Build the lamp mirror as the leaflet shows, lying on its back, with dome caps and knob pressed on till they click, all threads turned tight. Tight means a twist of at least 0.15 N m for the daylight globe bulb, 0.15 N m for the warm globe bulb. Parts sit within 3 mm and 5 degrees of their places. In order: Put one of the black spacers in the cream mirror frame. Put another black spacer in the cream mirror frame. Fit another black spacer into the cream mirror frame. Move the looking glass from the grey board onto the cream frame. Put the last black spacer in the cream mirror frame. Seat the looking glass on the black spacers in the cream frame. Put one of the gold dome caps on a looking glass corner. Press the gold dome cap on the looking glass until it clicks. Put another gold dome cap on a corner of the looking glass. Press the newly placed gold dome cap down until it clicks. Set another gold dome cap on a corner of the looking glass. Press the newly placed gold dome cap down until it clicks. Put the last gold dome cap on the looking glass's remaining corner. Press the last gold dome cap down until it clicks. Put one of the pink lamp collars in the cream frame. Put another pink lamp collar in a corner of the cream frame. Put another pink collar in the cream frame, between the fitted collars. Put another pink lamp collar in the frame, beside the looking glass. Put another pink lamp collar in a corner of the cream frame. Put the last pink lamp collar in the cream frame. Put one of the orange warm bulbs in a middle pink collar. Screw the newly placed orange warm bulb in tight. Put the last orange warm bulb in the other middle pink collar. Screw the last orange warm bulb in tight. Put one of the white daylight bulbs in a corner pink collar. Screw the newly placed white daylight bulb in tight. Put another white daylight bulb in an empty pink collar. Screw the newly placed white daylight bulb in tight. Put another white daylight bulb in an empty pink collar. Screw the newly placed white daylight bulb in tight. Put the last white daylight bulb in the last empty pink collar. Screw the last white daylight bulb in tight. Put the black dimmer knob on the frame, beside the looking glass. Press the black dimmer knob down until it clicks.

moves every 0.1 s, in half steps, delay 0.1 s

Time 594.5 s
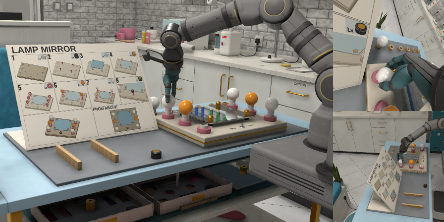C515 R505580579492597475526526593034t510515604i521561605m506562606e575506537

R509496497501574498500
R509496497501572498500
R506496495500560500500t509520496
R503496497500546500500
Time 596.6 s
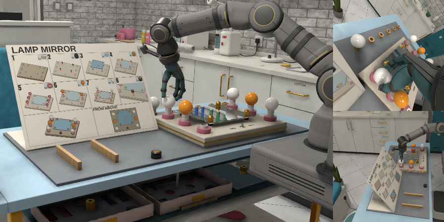C515 R506575578480597483572526564048t509508604i520569606m505568605e569511536

R485460537506446493500t503494500i500506500m501507500
R476478553511422493500
R470494566515402492500
R466506573516390494500
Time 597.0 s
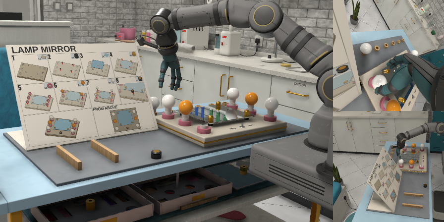C515 R503569584489598482552521583065t512501604i520578605m506579605e568512536

R465512577518382497500
R465516577519380499500
R465516577520380502500e541502545
R468520574521384506500
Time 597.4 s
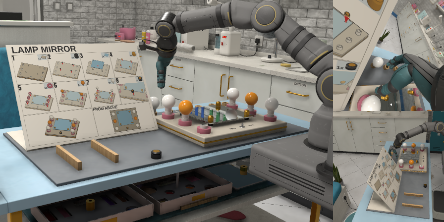C515 R498570596501599488492512599065t512500604i520578605m506578605e571512539

R471524571518392510500
R476528560514410510500
R484530545510434509500
R491526529507458506500
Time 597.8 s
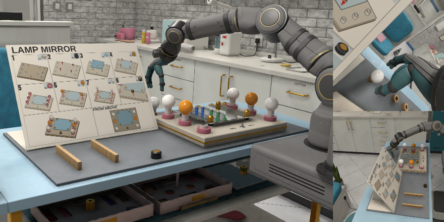C515 R493574607502600498440503580065t512500604i520578605m506578605e577515548

R497518516
hold
hold
hold
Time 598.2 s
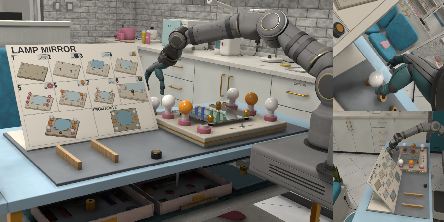C515 R492577609500600500429500571065t512500604i520578605m506578605e578518552

hold
R501522498499498502500t501506500i500495500m500495500
R501544498
R501562498t500506500m500495500
R500560500t500506500i500495500m500495500
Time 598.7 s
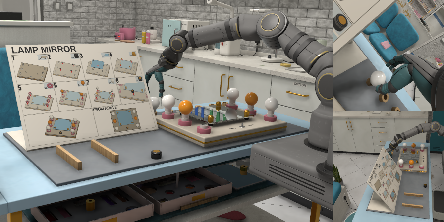C515 R492581609500600500429500570057t513505604i520574605m506574605e579519552

R500542500t500506500m500495500
R500522500i500495500m500495500
Rt500505500i500495500m500495500
Rt500504500i500495500m500495500
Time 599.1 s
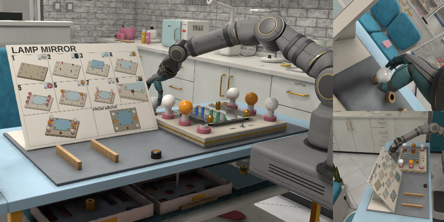C515 R492588609500600500429500570045t513511604i520569605m506569605e578521553

Rt500504500i500495500m500495500
Rt500499500i500495500m500498500
Rt500500501i500499500
Rt500507499i500498499m500497499
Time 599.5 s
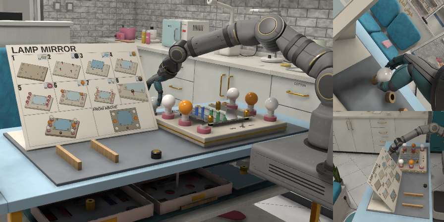C515 R492588609499600500429500570041t513511604i520564606m506565605e578521553

Rt501515498i499496499m500495499
Rt501518497i499493499m500493498
hold
Rt501517497i499491499m499491498
R502488501
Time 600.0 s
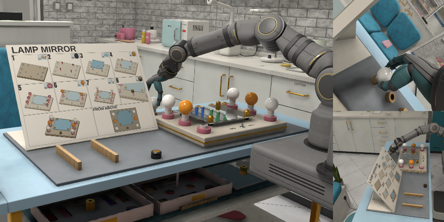C515 R492588609500600500429500570038t513514604i520564605m506565605e578521553

R502468501
R502432501500498500500
R502396499
R507368492500486500500
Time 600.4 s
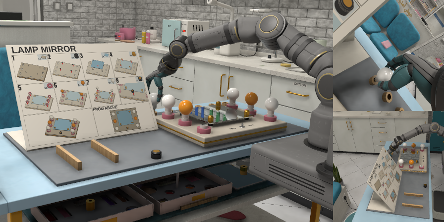C515 R492582609500600500429500570037t513514604i520563605m505564605e578520553

R515356477500470500500
R525370457500446500500
R537398440500422500500e572470517
R545436426498402499500
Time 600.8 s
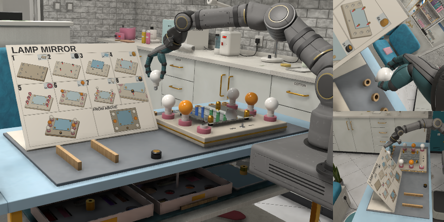C515 R494561605500600500418500557037t513514604i520563605m505564605e583513551

R550466417498390499500
R553484413498386499500
R551492411499384502500
R553496411498384501500
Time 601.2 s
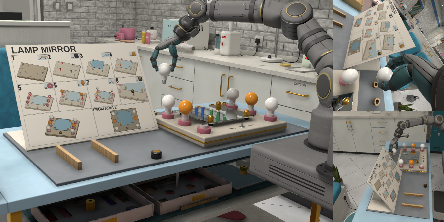C515 R502556592501600500400501502037t513514604i520563605m505564605e595512556

R551498411498382501500
R553500411498382499500
R553500411498382499500e486536519
R552500409498382499500
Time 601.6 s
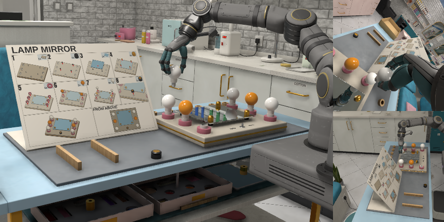C515 R510555578500600501418500443037t513514604i520563605m505564605e599516560

R551500411498382499500
R551502411498382499500
R554502410499382498500
R554502410499382498500
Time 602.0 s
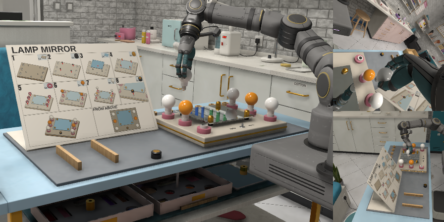C515 R518555564499600501469500405037t513514604i520563605m505564605e595520561

R553502411499384498500e469508493
R550512415499384498500e469506491
R547528418499384498500e472488481
R540552428501390498500e474476476
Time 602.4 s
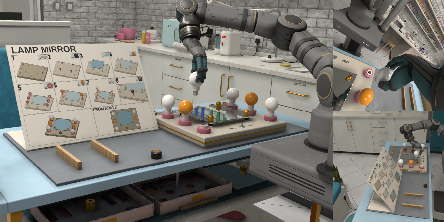C515 R526556550500600500531500405037t513514604i520563605m505564605e591521560

R533574445501404498500e476476476
R523584465499424498500e477492485
R513578483498448499500e480508496
R506556493498468499500
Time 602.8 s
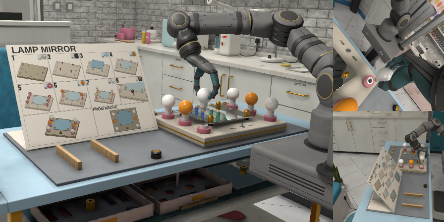C515 R530567541500600500574500433037t513514604i520563605m505564605e587518557

R502532499
hold
hold
Rt500517496m501492498
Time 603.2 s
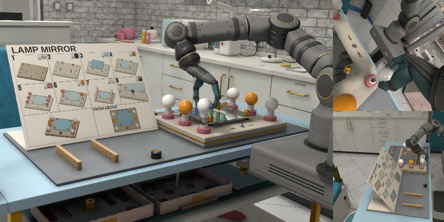C515 R531573541501600500580499441037t513514604i520563605m505564605e585520557

hold
hold
R503502503
R502506507501502502500
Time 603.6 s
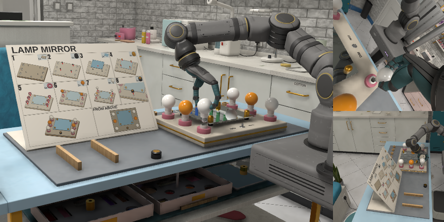C515 R531573541501600500580499440037t512514604i520563605m506564605e585520557

R504510507
R503512505
R503514503500500500500
R502514501
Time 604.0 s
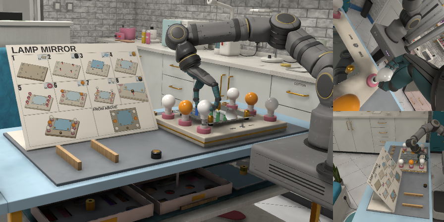C515 R531575542499600500580501440037t512514604i520563605m506564605e586520557

R502516501
R502512501
Rt502517497
hold
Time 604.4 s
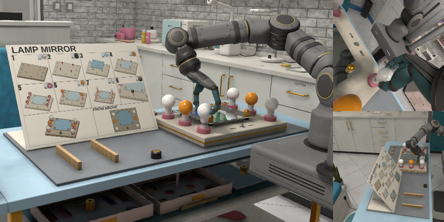C515 R531577542500600500580500440037t512514604i520563605m506564605e586521558

hold
R502500501500526500500
R502498501500554500500
R502498501500588500500
R502498499500610500500
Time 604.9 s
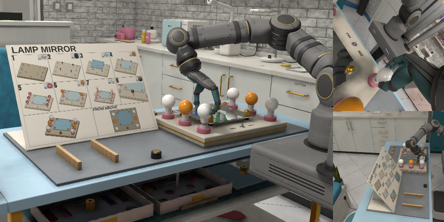C515 R531577542500600500574500432037t512514604i520563605m506564605e587520558

R502498499500626500500
R502500499499632502500e604462501
R501498498499634502500t504517497
R501498498499634502500
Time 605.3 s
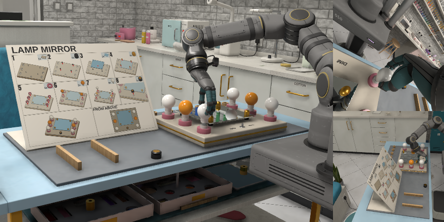C515 R531577541500600501519501402037t511514604i520563605m506564605e600516560

R501498498498634499500
R501498498498634499500
R501500498498636499500
R501500498499636502500
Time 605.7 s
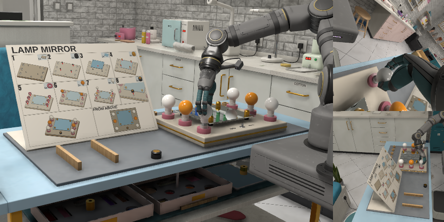C515 R531577541501600501449501414037t512514604i520563605m506564605e615506554

R499498498499636502500
R499500498499628502500
R501502498500592500500
R500504500500552500500
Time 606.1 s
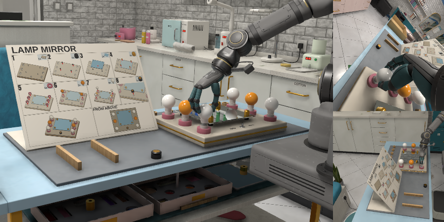C515 R531576541500600500404500471035t513514604i520562605m506563605e622492535

hold
R502504501500506500500
hold
hold
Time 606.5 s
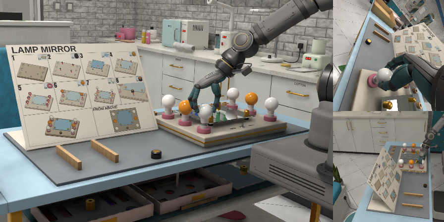C515 R531577541500600500400500494035t513514604i520562605m506563605e620488527

hold
R500504500501496498500t501509499i500497500m500497500
R499504502501486496500t500499500i500499500m500499500
R498502501503452488500i500501500m500501500
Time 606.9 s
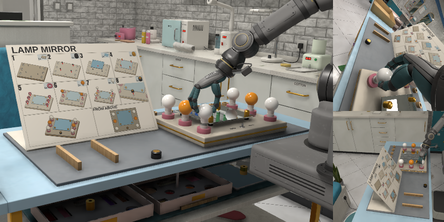C515 R531577541500600500400500494036t513514604i520562605m506563605e620488527

R498502499506414481500t500499500i500502500m500502500
R499504498509384476500t500499500i500502500m500503500
R499504498514370475500t499498500i500503500m500503500
R501504498519366477500t499496500i500506500m500504500
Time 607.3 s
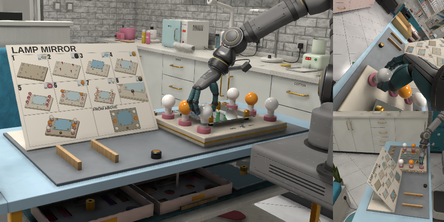C515 R531577541508600505413510452041t513511604i520564605m506566605e618492536

R501502496523366480500t499496500i500505500
R504502495527368485500t500498500
R506502495528368490500
R507500496530368496500t500501500
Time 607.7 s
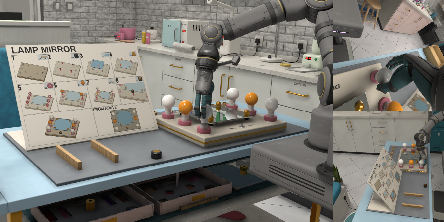C515 R531577541508597525469526409049t512508605i520569605m506569605e608500547

R509500498529368500500
R509500498527368506500
R510500501524366509500
R509500505516366509500
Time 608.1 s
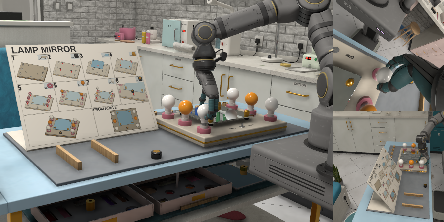C515 R531578541483591537536541416048t513509605i520569605m506569605e602502549

R508500507509374505500
R507500506502408501500
R503500503500448500500
hold
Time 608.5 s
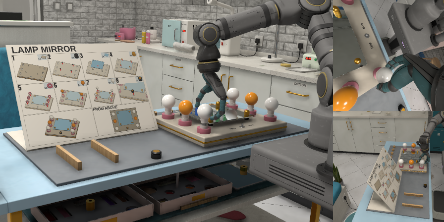C515 R532578541461589523577546455048t513509605i520569605m506569605e603504551

hold
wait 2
Rt500505500i500495500m500495500
R501498502500502500500
R501498502500506500500t500505500i500495500m500495500
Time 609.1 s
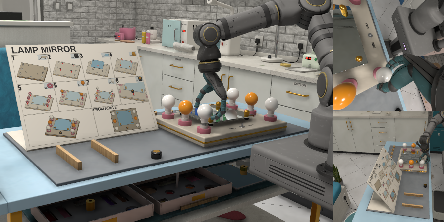C515 R532578541459589521579546459046t513510605i520569606m506568605e603504552

R500498500500508500500t500504500i500495500m500495500
R500500500500512500500t500499500i500495500m500495500
R501500498500522500500i500494500m499500500
R497500497500560500500t501505499i500498499m499499499
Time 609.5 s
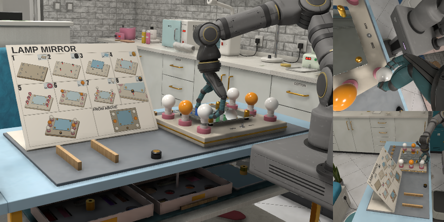C515 R532577541460589523577546456038t512513605i520563606m506563605e603504551

R493500496500604500500t501513498i499496499m499496499e493482481
R491500495500638500500t502518497i499495498m500493498e491474472
R489500495500654500500t501513498i499495499m500494499e493470467
R488500497500660500500t502514498i499493499m500493499
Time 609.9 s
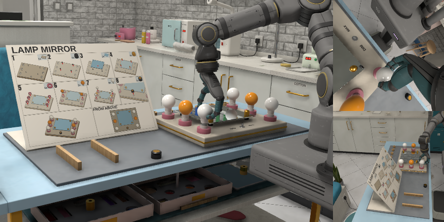C515 R531578541474589538551546427035t512514604i520562605m505562605e602502549

R488498499500662500500t502516497i499492499m500492498
R489498501499662502500t502518497i499491499
R490498505499662502500t502519496
R491500508499662502500
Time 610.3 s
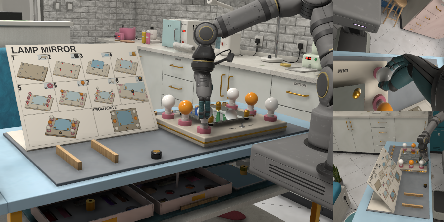C515 R531578541513589544477546414035t512514604i521561605m505561605e601496542

R493500510500662500500i498492498m500492497
R495500511500662500500
R497500512500660500500
R500498513502660501500
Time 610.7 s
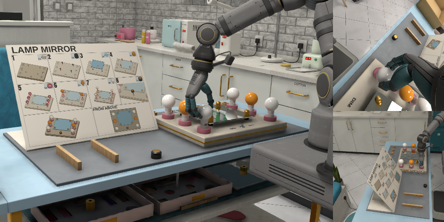C515 R530578541543589518419546464034t511514604i520561605m505562605e600491532

R502498513502662501500
R507498512502662501500t505518496
R507500511502662501500
R510500509500662500500
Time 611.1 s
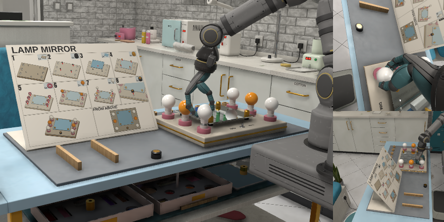C515 R530578542541589479421546540034t511515604i520561605m505562605e599487523

R513500506500662500500
R513500504500662500500
R514500502502660499500
R513500498501660498500
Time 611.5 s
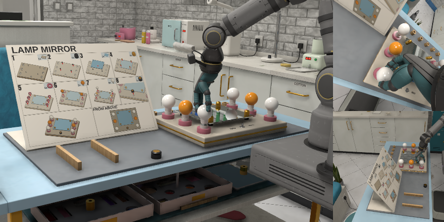C515 R531578542509589455481546587034t512515604i520562605m505562605e599486518

R512500495501660498500
R512500493501662498500
R511500493501662498500e488506511
R507500490499662498500
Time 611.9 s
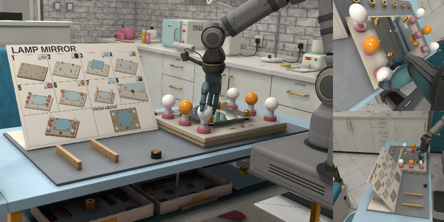C515 R531578542471589464555546570034t513515604i520562605m505562605e598486516

R505500489498654499500
R502500492498612499500
R504500495499564498500
Rt501517497i499490498m500491498
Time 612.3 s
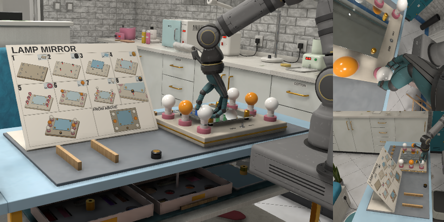C515 R532578541454589497588546506034t513515604i520562605m505562605e596487518

R502498501
hold
R502498501500500500500
hold
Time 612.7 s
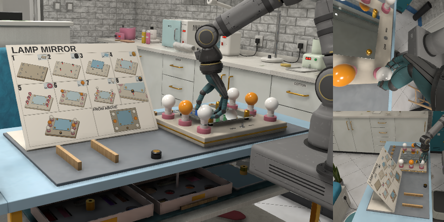C515 R532578541455589502589546496034t513515604i520562605m505562605e595487519

hold
R502500501500496500500t500509499i499495499m500496499
R501498502500486500500t500501500i500500501m500500501
R500498506500448500500t500499500i500501500m500501500
R500498508500406500500t500499500i500502500m500502500
R497500512500372500500t499498499i500502499m500502499
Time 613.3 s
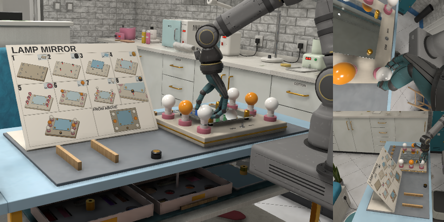C515 R532578541454589499589546503037t514513605i520563606m505563606e596487518

R495500511500356500500t499497500i500503500m500503500
R493500510501350498500t499495500i500505500m500506500
R493498508502348499500t500497500m500505500
R492498506504348499500
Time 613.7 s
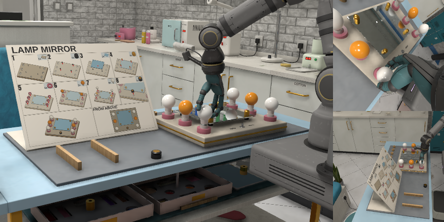C515 R531578542467589469565546561044t513510604i520567605m505566605e597487517

R491498503504348499500
R489500501504348499500
R490500499502348501500
R490500499500348500500e509502517
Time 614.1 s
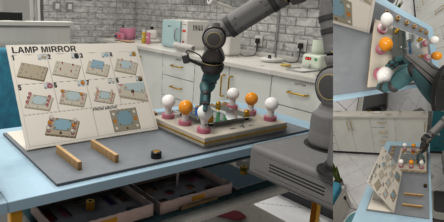C515 R531578542501590456498544590048t513509604i520569605m505570605e599486517

R492500498498348499500e507504527
R493498496498348499500e506508537
R494498492499348498500
R497498491499348498500
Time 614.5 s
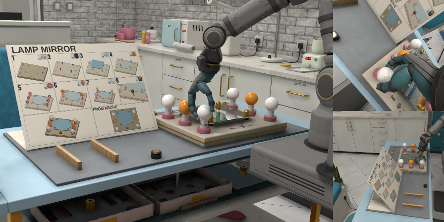C515 R530578542534590471432544559048t513509604i520569605m505570605e600487520

R498500491499348498500
R500500492499348498500
R503500490498348499500e505524562
R505498491500348500500e507528562
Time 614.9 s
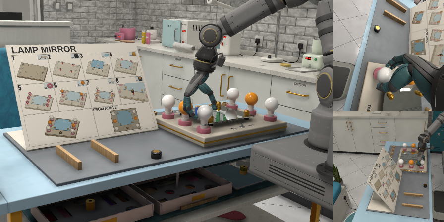C515 R530578541545589506412546490048t513509604i520569605m505570605e600489528

R508498494500350500500
R510498495500350500500
R511500497500350500500
R513500498500348500500
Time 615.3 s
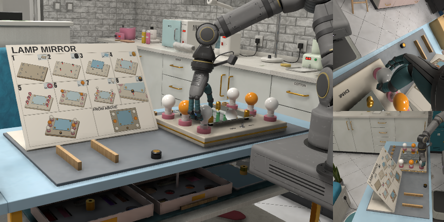C515 R531578541527589537448546428048t513509604i520569605m505570605e601494537

R512500501500348500500
R512498503500348500500
R511498505500350500500
R510500507500350500500
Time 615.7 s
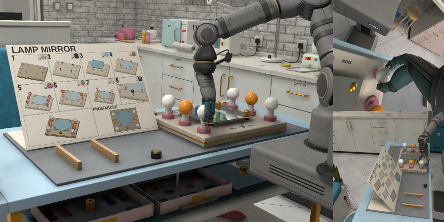C515 R531578541490589545519546413048t513509604i520569605m505570605e602499545

R510500509500356500500e508532538
R507500506501394498500e504526528
hold
hold
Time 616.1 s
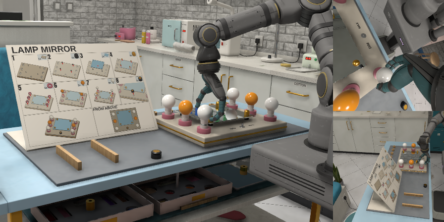C515 R532578541461589525574546451048t513509604i520569605m505570605e603503551

R500498500500494500500
hold
hold
R501500502
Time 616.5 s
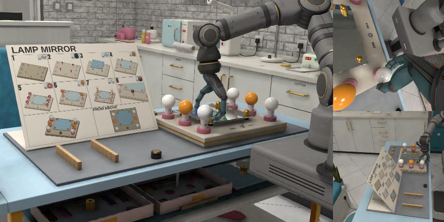C515 R532578541459589521579546459048t513509604i520569605m505570605e603504551

R501500502500502500500t500506500i500495500m500495500
hold
R500500500500504500500t500506500i500495500m500495500
R500500500500506500500t499500500i500495500m500495500
R500500500500510500500i500495500m500495500
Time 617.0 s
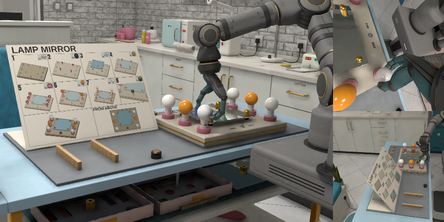C515 R532578541460589521579546459040t513513604i520565605m505565605e603504551

R500498500500514500500i500494500m500495500
R499498498500540500500i499499500m501500500
R495498496500582500500t501508499i499497499m500498499
R493500496500624500500t501515498i499493498m500494498
